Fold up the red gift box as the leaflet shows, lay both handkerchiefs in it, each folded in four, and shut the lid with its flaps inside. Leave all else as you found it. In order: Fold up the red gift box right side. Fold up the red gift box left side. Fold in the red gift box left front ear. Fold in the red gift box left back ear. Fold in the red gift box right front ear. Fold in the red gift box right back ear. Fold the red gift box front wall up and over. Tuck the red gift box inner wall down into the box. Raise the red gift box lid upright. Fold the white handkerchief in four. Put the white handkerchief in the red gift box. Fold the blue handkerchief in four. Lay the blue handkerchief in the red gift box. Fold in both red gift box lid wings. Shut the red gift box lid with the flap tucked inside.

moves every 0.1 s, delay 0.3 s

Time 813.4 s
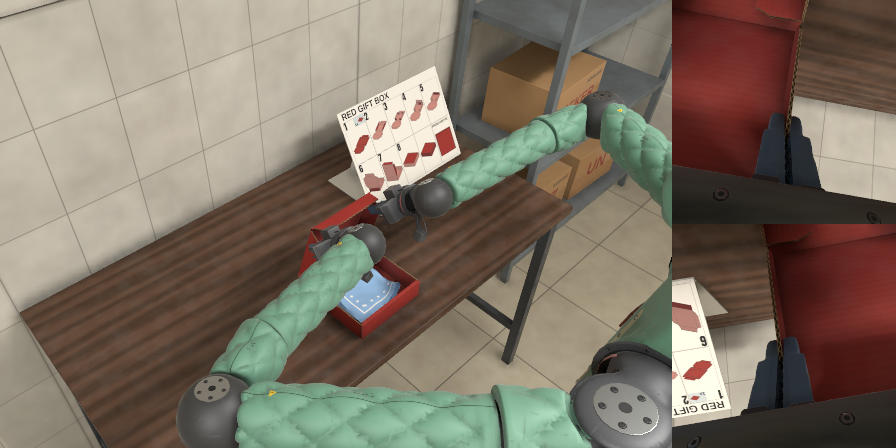C543 R524757542443561554432502427002e665707572 L488757508448561559424498435002e462701364

R503500494501506504500 L505501497504495501500
R502501494501505503500 L504501497503495501500
R502501495501503503500 L504501498503496501500
hold
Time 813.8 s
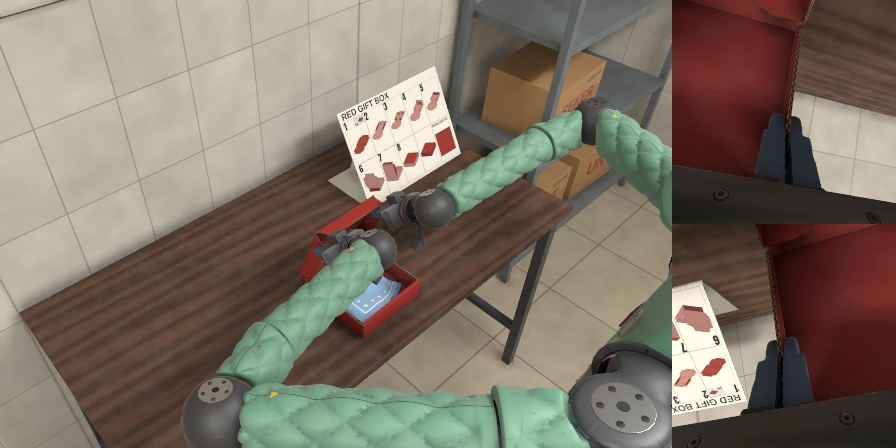C543 R525758540445557561425499433002e663711571 L491758507442557558430502428002e462705366

R500499498500501501500
hold
hold
R501500497501499501500 L502500498501500501500
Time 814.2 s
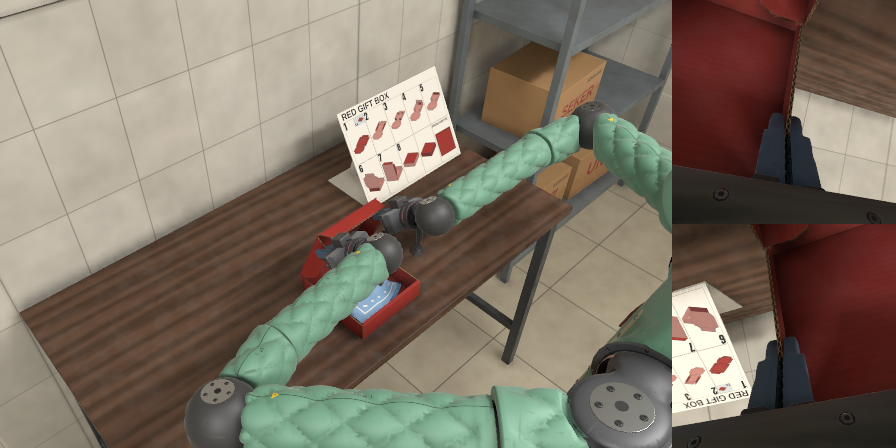C543 R526759539445554564423497436002e662713570 L491759506439554557434504425002e463708367

R503501496502499502500 L504501497502500502500
R504502494503500502500 L505502496502500503500e501505503
R504502494503500503500e498504499 L506502495503500503500e501505503
R505503493503500503500 L506503495503500503500
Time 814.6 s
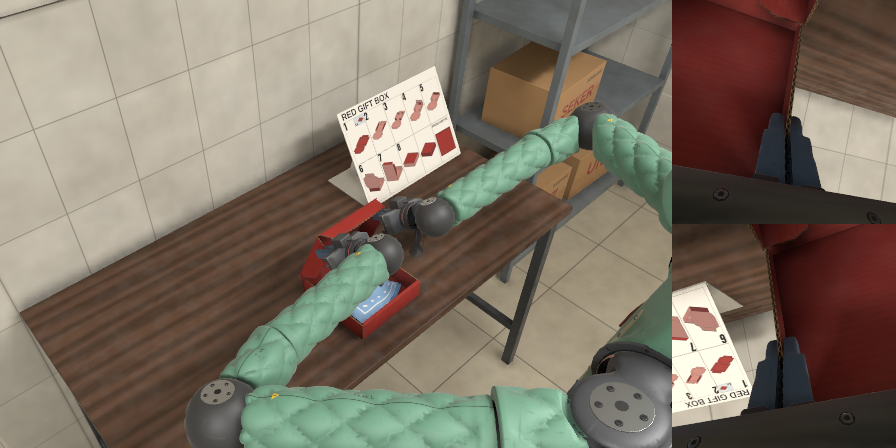C543 R526759538445553564423497437002e661714570 L492759506438553558434504425002e463708367

R506503493504500504500 L507504494504500504500
R506504492504500504500 L507505494504500505500
R506505492505499504500 L507505493504500505500
R506505492505499504500 L508506493504500505500
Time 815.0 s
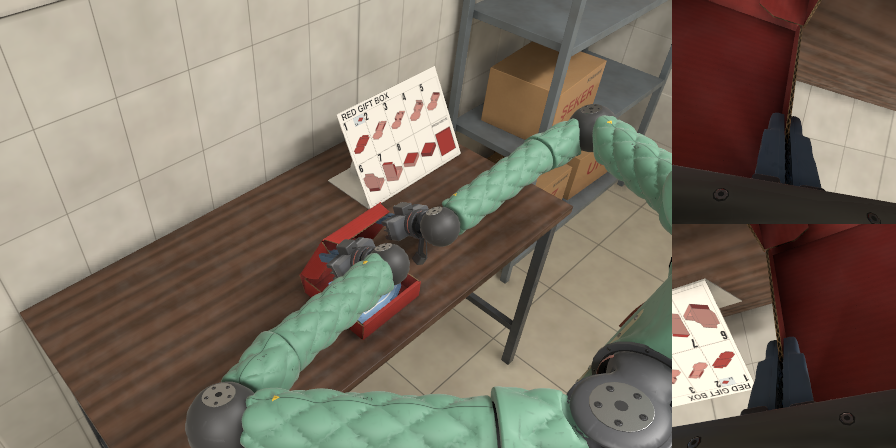C543 R528760536443548567423496437002e662715570 L494760504436548560434504425002e463710366

R507506491505500505500 L508506493505500505500
R507506491505500505500 L508507492505500505500
R507506491505499505500e498509497 L508507492505500505500e502511501
R507507491506499505500 L508508492505500505500
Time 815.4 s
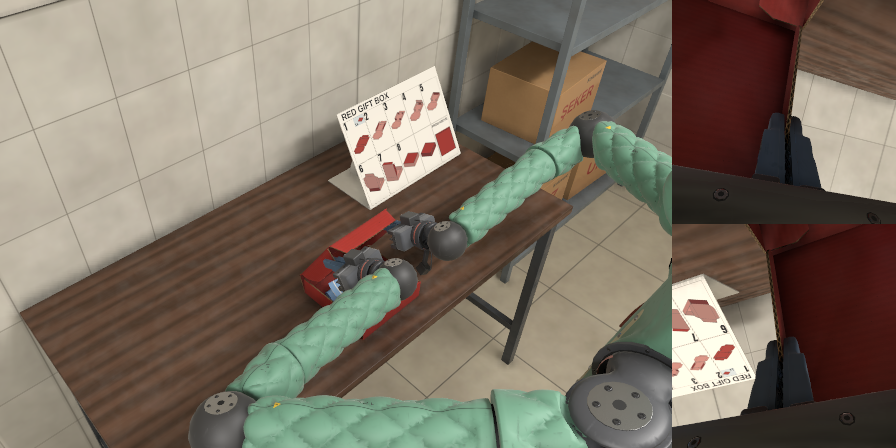C543 R531762534440539570423495436002e663719569 L496762501432539563434505425002e463714365

R507507491505500505500 L508508493504500505500
R507507491506500505500 L508508493505500506500
R506507492506500505500 L508508493505500505500
R506508492506499504500 L507508493504501506500
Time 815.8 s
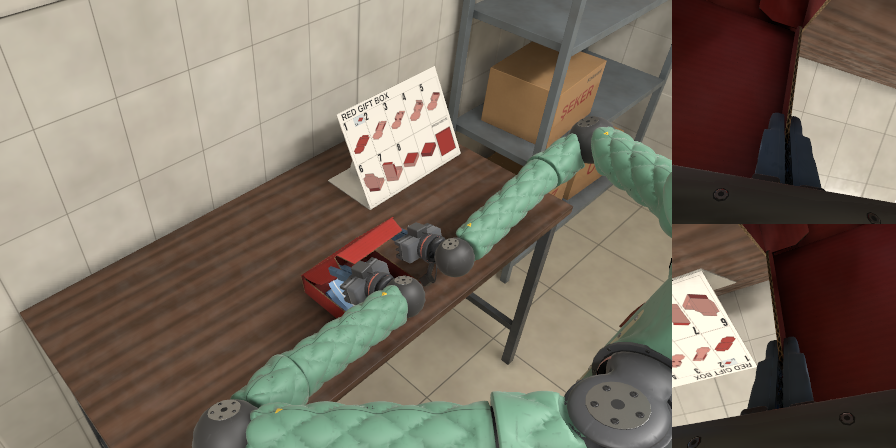C543 R534765531437528572424495436002e663723569 L499765498430528566433506426002e464719364

R505507492506498504500 L506508493503501506500
R506507493506498503500e498505498 L506508493503502506500e502507501
R505507494506498502500 L506507494503502506500e502505502
R505506494506497502500 L505507495502502506500
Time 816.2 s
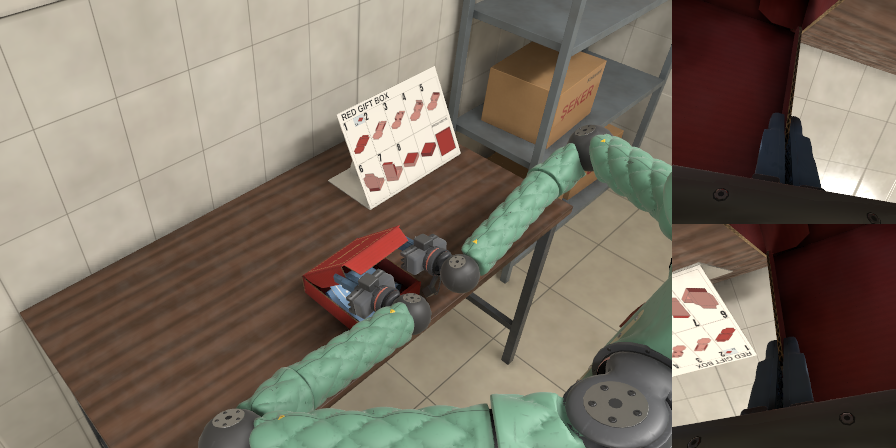C543 R536769528435518574424494435002e664728567 L502769495429517568432506427002e465724364

R504506495506497501500 L505506495501502506500
R504505495506497501500 L504506496501503506500
R503504496506497500500 L503505496500503505500
R502503497505498500500 L503504497500502505500
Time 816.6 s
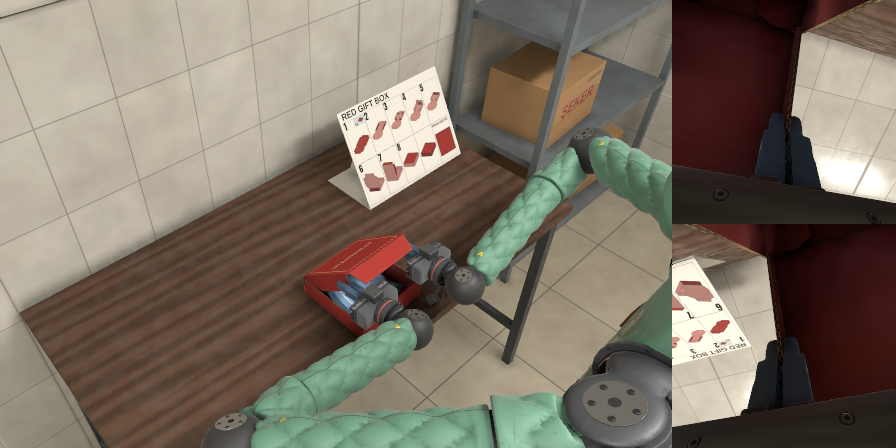C543 R538771526432508573426497432002e664729567 L504772493429508570430503429002e466726363

R502503497504498500500 L502503498500502504500
L502502499
hold
hold
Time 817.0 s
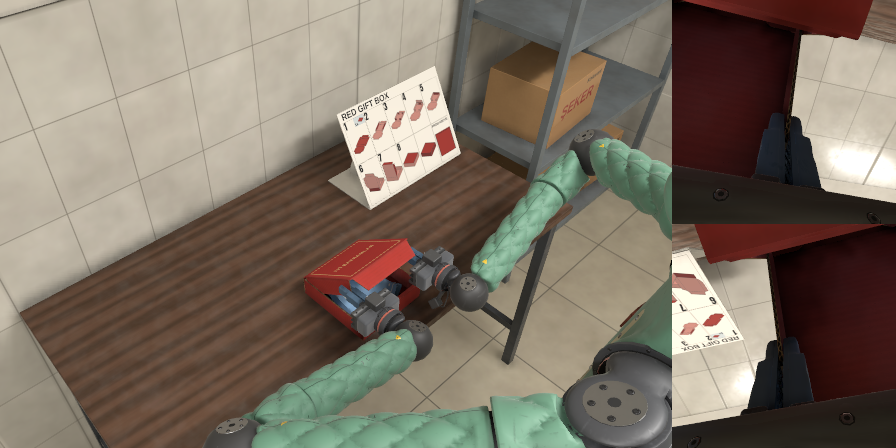C543 R540773525430503571429501430002e665731566 L505774491431502573427499431002e466727362

R500499499500499499522 L501500500499500501500
hold
hold
hold
